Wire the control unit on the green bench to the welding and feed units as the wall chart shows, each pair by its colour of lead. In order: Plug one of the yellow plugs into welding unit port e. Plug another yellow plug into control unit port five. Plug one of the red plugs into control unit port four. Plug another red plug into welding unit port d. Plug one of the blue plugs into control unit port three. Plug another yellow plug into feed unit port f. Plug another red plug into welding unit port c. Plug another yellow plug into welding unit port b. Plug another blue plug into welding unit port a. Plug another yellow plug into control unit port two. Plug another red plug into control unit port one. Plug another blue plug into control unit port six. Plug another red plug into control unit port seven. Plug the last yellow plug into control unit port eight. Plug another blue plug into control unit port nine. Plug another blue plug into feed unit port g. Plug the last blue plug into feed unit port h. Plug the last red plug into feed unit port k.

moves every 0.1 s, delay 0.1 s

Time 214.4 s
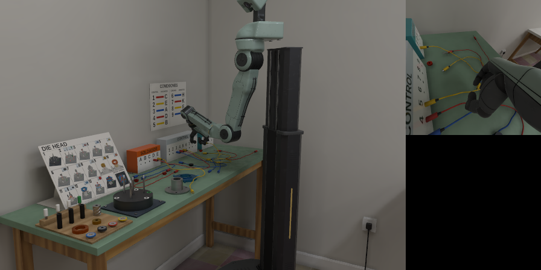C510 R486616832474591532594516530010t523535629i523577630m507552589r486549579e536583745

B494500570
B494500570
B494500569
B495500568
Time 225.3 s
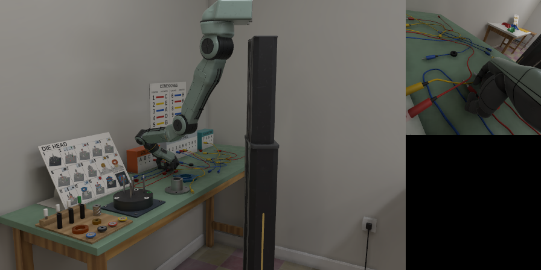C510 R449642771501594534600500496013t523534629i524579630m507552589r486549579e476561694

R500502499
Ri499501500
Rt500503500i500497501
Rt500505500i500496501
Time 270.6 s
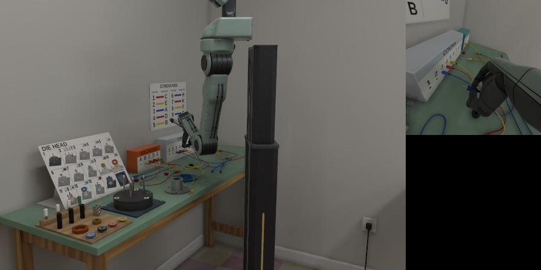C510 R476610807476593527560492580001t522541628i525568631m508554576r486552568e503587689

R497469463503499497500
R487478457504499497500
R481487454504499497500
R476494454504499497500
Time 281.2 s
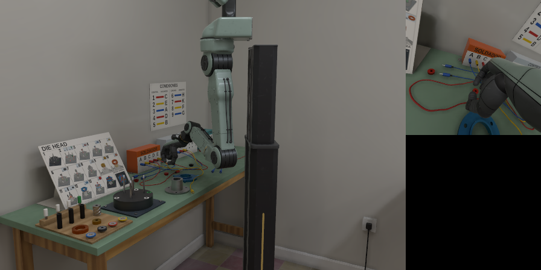C510 R452623736478597493435491575010t522536628i523577630m508553589r487548580e521591644

R512500490498481496500
R513501490498482495500
R514501489499482495500
R516501486499483496500
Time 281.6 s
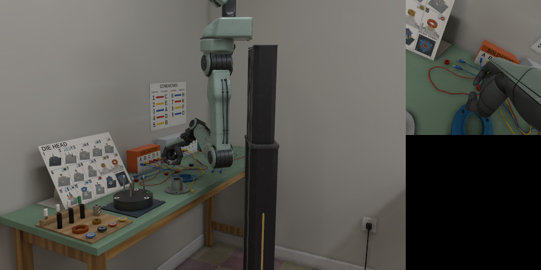C510 R458623731488598487416497554010t522536628i523577630m508553589r487548580e518591648

R524501480499487497500
R533502473499493498500
R539504468499497498500
R541505467
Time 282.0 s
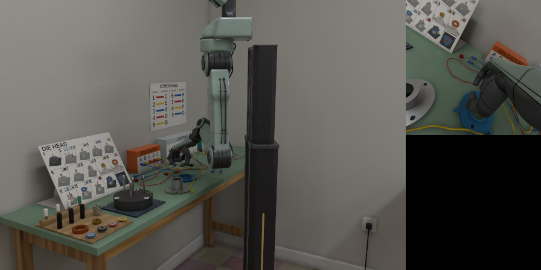C510 R471624720492599485409499542010t522536628i523577630m508553589r487548580e517590638

R538508469
R532511474
R522516482499500499500
R513519489
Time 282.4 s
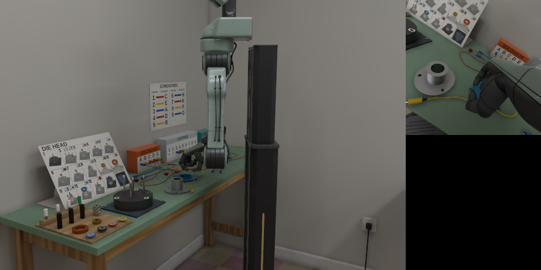C510 R485629709492599485409499542010t522536628i523577630m508553589r487548580e511586625

R507514495
hold
hold
hold
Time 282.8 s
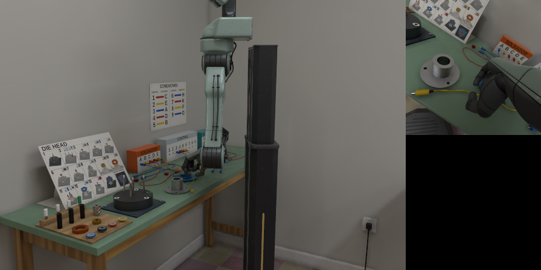C510 R487632708493598484409500542010t522536628i523577630m508553589r487548580e509586624

hold
R495507492
R491515484500499500500
R492521483
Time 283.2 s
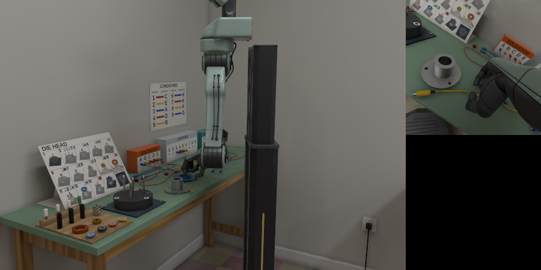C510 R485635704493598484409500541010t522536628i523577630m508553589r487548580e510584620

R494522487
R496520493
R498515499
R500508500
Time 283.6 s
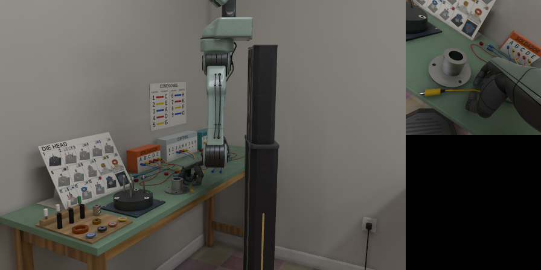C510 R483644701493598484409500541010t522536628i523577630m508553589r487548580e512583617

Ri500501500
R500502500500499500500t500503501i500497501
Rt500504501i500496501
hold
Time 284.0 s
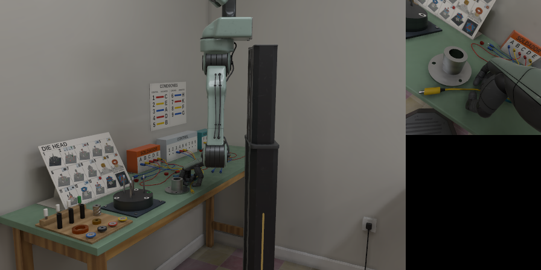C510 R483644701493598484409500540006t522539628i524574630m508553589r487548580e512583617

Ri501495501
Ri501495500
hold
Rt500502500i500495500
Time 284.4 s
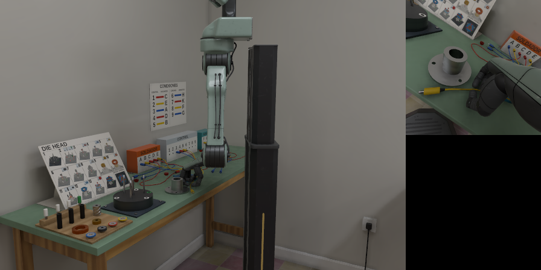C510 R483644701493598484409500540001t522541628i525569630m508553589r487548580e511583617

Rt500503501
Ri500496501
Rt500503501i501496501
Rt500503501i501496500
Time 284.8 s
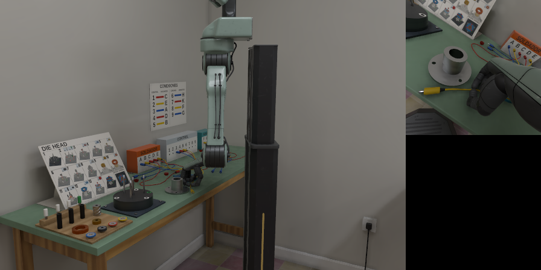C510 R483644701493598484409500540000t523544628i525564630m508553589r487548580e512583617

Rt500503501i501496500
Rt499504500i500496499
Rt499500500i499499500
Rt500502499i500497498m499500499r500500499
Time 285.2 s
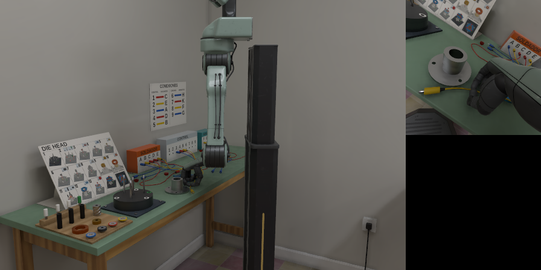C510 R483644701493598484409500540000t522545629i525563631m508553589r487548580e511583617

Rt500505498i501494497m500500496r500500496
Rt501507497i502493496
Rm500500496r500500496
Ri501493496m500500496r500500497
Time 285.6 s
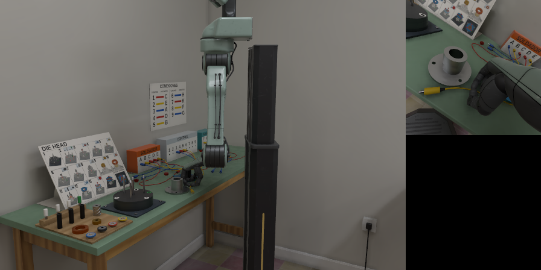C510 R483644701493598484409500540000t523545628i527562630m508553585r487549576e512583617

Rm500500496r500500497
Rt500507497m500500496r500501497
Rm500500496r500501497
Rr500501497
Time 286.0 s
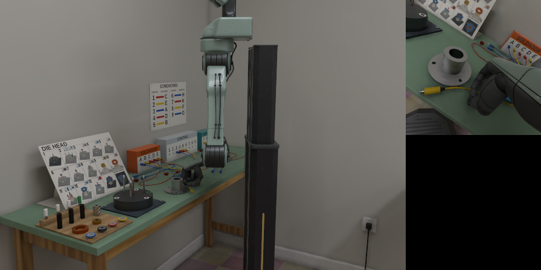C510 R483644701493598484409500540000t523545628i525562630m508553580r487549572e511583617

R500497498m500500497r500501497
R501488496m500501497r500501497
R501474495501501502500r500501498
R500463494501501505500t500505498i501495497m500501498r500501498
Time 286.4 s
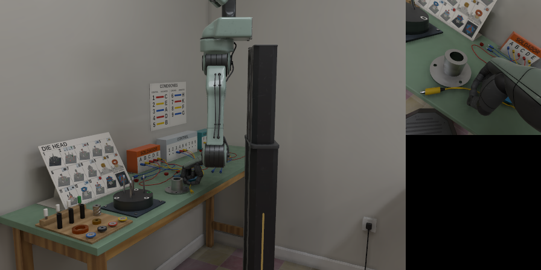C510 R483638700492598485409499541000t523545628i525562631m508554576r486551568e510582615

R500457496501501507500i501496498
R500455501501502509500i501495497
R501460513500504508500t500506498i501494497
R502468528498506505500t500507497i501493496
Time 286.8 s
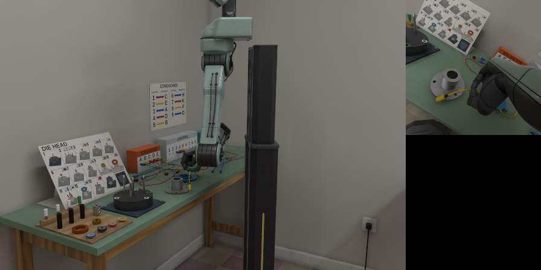C510 R483620701480597488411488544000t522545628i525562631m508554575r486551567e504582617

R502474539497508503500
R502477542498509502500t501508496i502492495
R502481542498511502500
R502486541498514501500t500505498i501494497
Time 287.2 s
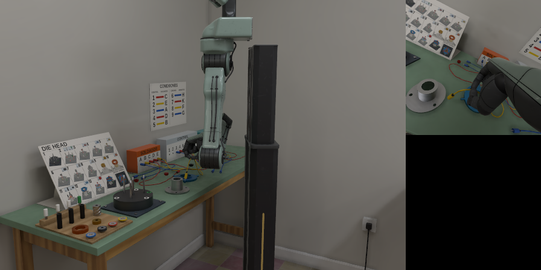C510 R484609719475596487419486557000t523545629i526562631m508554575r486551567e509589634

R502491538498516501500i500495497
R502495534499518501500i500494497
R502497531499518500500t500506497i501493496
R502498529499518500500t501507496
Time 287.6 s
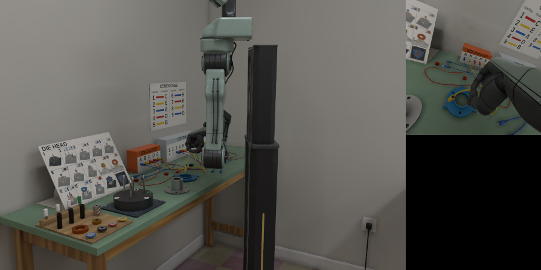C510 R484606734471595490436488576000t522545629i525562631m508554575r486551567e512591642

R502498529500518500500t501508496i502492495
R502498529500519500500
R502498529499519500500
R502498530499518500500
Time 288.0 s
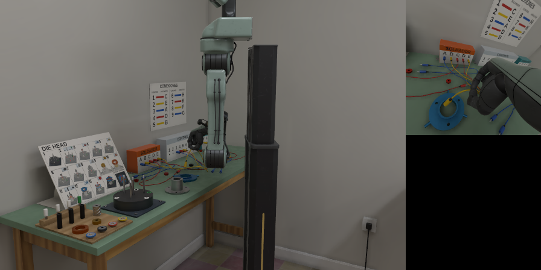C510 R485605748469595497460490591000t523545629i527562631m508554575r486551567e513591647

R502499529500518500500
R501498529500518499500
R501498529499518500500
R501498530499519500500
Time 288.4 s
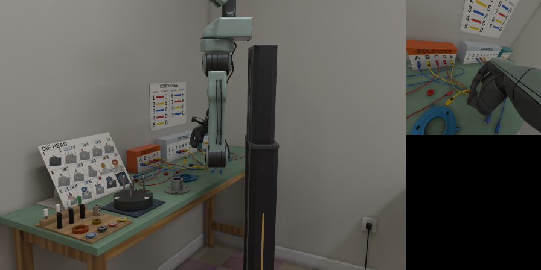C510 R485604762469595503486492599000t523545629i527562631m508554575r486551567e514592654

R501499531499518500500
R499500533499518500500
R497501537499518501500
R494503540499518501500
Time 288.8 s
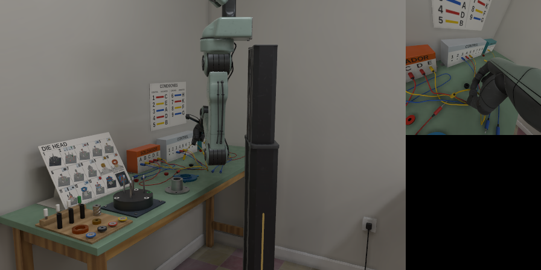C510 R485604777469595510513494599000t523545629i527562631m508554575r486551567e514592665

R491505543498518501500
R490505545498518502500
R490506544499517502500
R490509543499517501500
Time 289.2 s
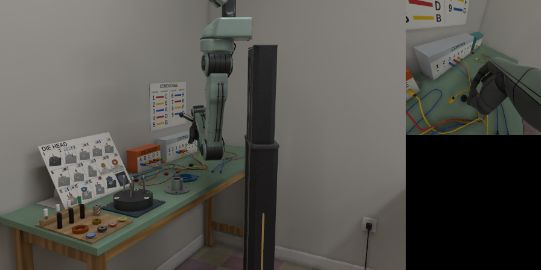C510 R481606797470594515539498592000t523545629i527562631m508554575r486551567e509589682

R491514537499516501500
R492519529500513500500
R494521521500511500500
R495518514501508500500
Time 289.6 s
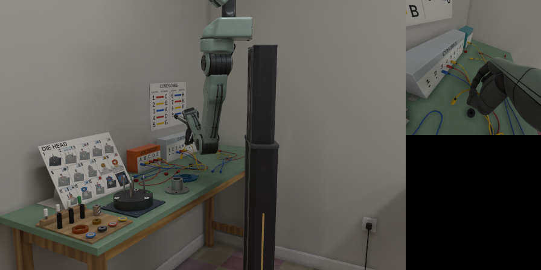C510 R477614811472594519558500582000t523545629i527562631m508554575r486551567e504586694

R497513508501505500500
hold
Rt500507497i500493496
Rt500505498i500495497
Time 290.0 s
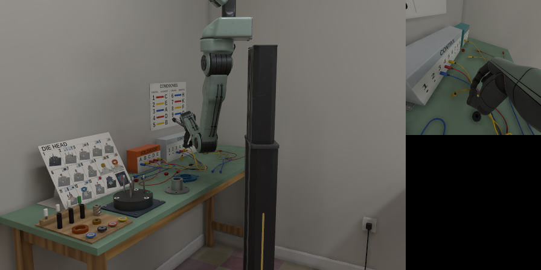C510 R477617813473594521561500579000t523545629i526562631m508554575r486551567e503585695

Rt500504498i500496497m500499501r500500501
R500500500t500504498m500499502r500500502
Rm500499503
Rr500499502
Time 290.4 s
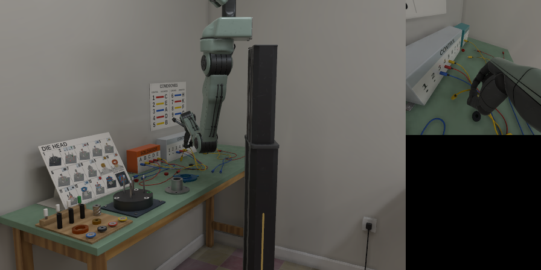C510 R477617813473594521561500579000t523545629i525562631m508553577r486551569e503585695

R500500500
hold
hold
hold
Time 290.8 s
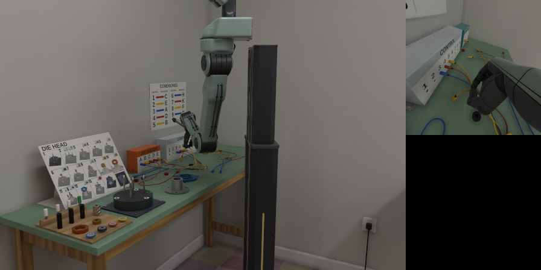C510 R477617813473594521561500579000t523545629i525562631m508553578r486550570e503585695

R505508498
R509516496
R512519494
R512518494
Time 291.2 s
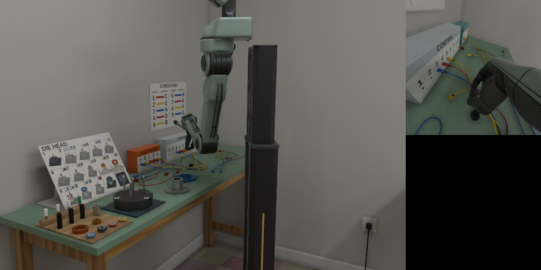C510 R480623812473594521561500579000t523545629i525562631m508553578r486550570e504586692

R513519494
R514518494
R515518493
R514517492
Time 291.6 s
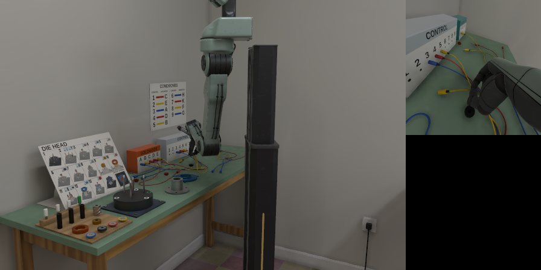C510 R486631809473594521561500579000t523545629i525562631m508553578r486550570e507588687

R513514493
R511511494
R506506497t500498500i500502499m500500503r500499502
Rt500489501i498515500m500500507r500499506
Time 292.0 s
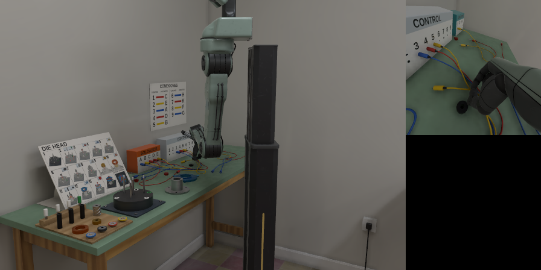C510 R491636807473594521561500579000t522545629i525563631m508553579r486550570e509589684

R500500500t500482502i497522500m500499509r500499507
Rt500484500i497520500m500500507r500499507
Rm500500505r500499505
hold
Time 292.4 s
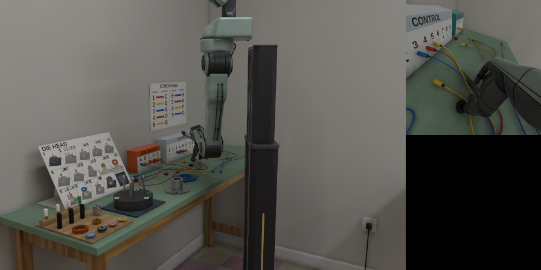C510 R491636807473594521561500579022t522528629i522585631m508553589r487548579e509589684

Rr500500501
R500499500
R499494500
R497488501
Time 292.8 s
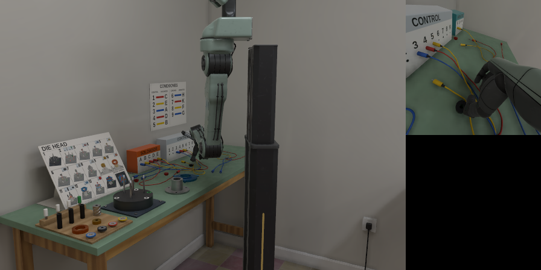C510 R490635807473594521561500579023t522527629i522586631m508553590r487548580e509589684

R493481504
R489478507
R482482510
R478489511
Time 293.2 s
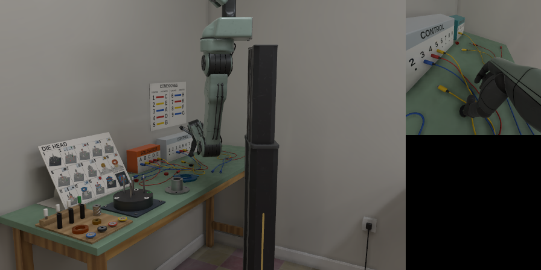C510 R485627809473594522561499579023t522527629i522586631m508553590r487548580e507588688

R485495506
R495498502
hold
hold
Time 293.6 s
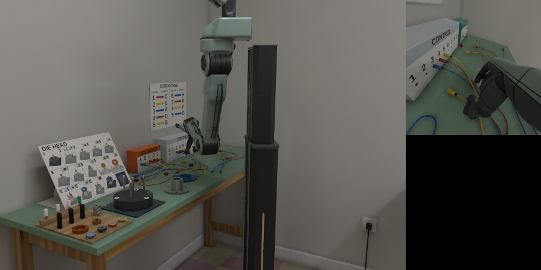C510 R482625811473594521561500579024t522527629i522586630m508553590r487548580e505587691

hold
hold
R494505503500501500500t500502500i500498500
R489510506500502500500t500505500i501495500
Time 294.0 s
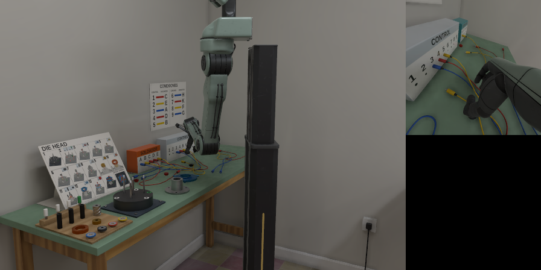C510 R481626812473594521562500579023t522527629i522586630m508553590r487548580e505587691

R490508505500507500500
R493505503500511500500i501495500
R492506504500508500500t500502500i501495500
R489508505i500496500
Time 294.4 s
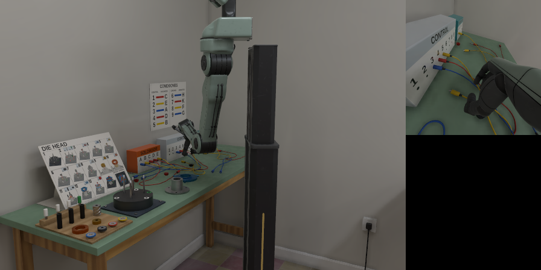C510 R477630814476594524570500571015t523532629i524579631m508553590r487548580e501585695

R492506504t500502500
Rt500503500
Rt500500499i500498499m500500499r500500499
Rt499500500i500499500m499500500r500501500
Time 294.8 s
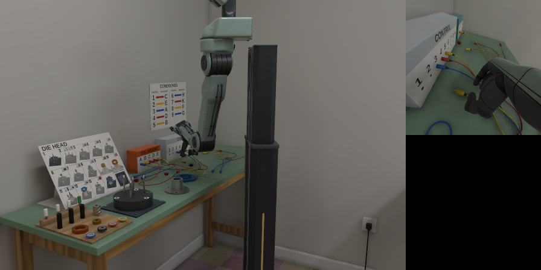C510 R475631815476594524571500571011t523534629i523577630m508553590r487548580e500584696

Rr500501500
Rt500504499i500497499m500500498r500500499
Rt500501500i500501500m501500500r500499500
Rt500501500
R499501501m500500501r500500501
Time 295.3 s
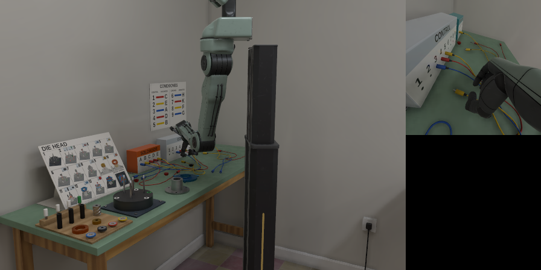C510 R475631815476594524571500571009t522536628i524576630m508552589r487548579e500584696

R493507506
R488514511500501500500
R488520512
R490523509500501500500
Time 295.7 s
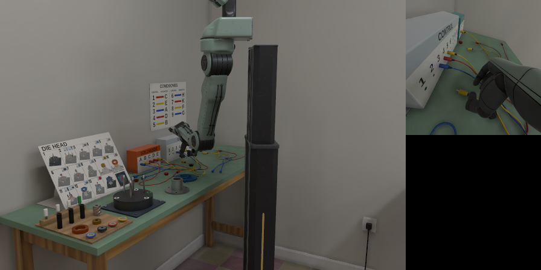C510 R471635818476594524571500570010t522536629i524577630m508552589r487548580e498582701

R495520504
R499514501
R500508499
hold
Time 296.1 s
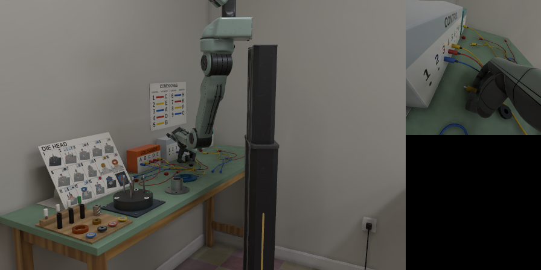C510 R469643820476594524572500570010t522536629i524577630m508552589r487548580e496581703

hold
Rt500502500i500499500
Rt500505500i500495500
hold
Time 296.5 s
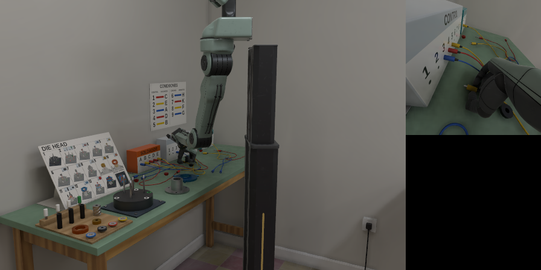C510 R469644820476594524572500570007t522538629i524576630m508552589r487548580e496581703

Ri500495500
Ri500495500
Ri501495500
Rt500497500i500499500
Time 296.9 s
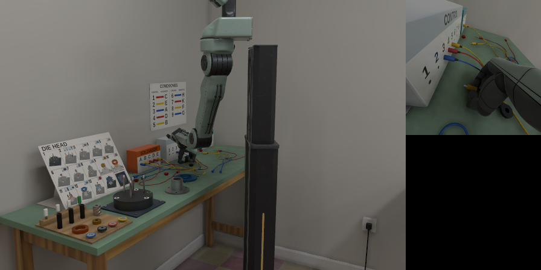C510 R469644820476594524572500570002t522541629i524570631m508552589r487548580e496581703

Rt501501498i501497498m500500499r500500499
Rt501507497i501493497m500500496r500500496
Rt501510496i502491496
Rm500500496r500500496
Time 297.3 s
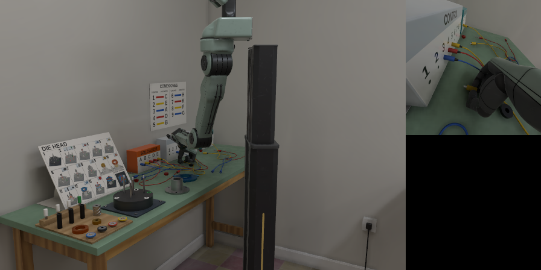C510 R469644820476594524572500570000t522541628i525568630m508553586r487549577e496581703

Rt501509497m500500496r500500497
Ri501492496m500500496r500500497
Rm500500496r500500497
Rm500500496r500501497
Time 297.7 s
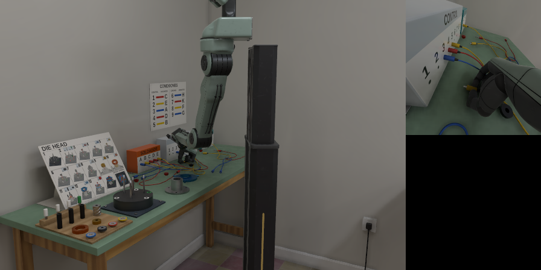C510 R469644820476594524572500570000t522542628i525568630m508553581r487549573e496581703

R500498500
R501489499m500500497r500501497
R503479499501500499500
R504474499503498497500m500501498r500501497
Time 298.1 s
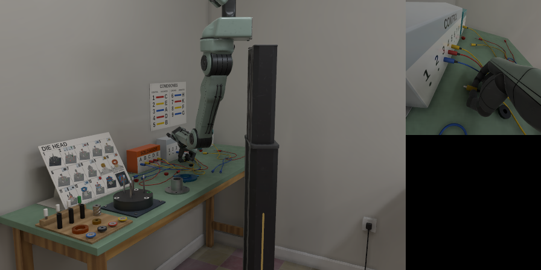C510 R470639820477594525572499570000t522542628i525568630m508553577r487550569e497581702

R504476500506495494500
R503482501509494492500
R502488501511493492500
R503490502512492491500
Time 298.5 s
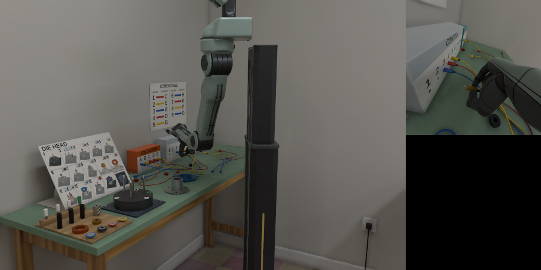C510 R472630821484592535564483575000t522542628i525568630m508554576r487551568e498584696

R504491503511492492500
R499495507509494494500
R495502511506496496500
R492507511
